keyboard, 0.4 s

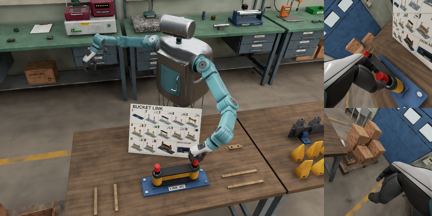R -500 846 1502, 0 100 0, -83 0 -55, 26, tips 15 19 124, 15 75 125, 6 44 74. L 188 955 780, 0 100 0, 100 0 7, 10, tips 17 -30 124, 16 -64 125, 6 -45 62. Base. Camera 1118, 1 62 79, 100 -2 0

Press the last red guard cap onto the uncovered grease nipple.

L> a1 r9 w1 x10
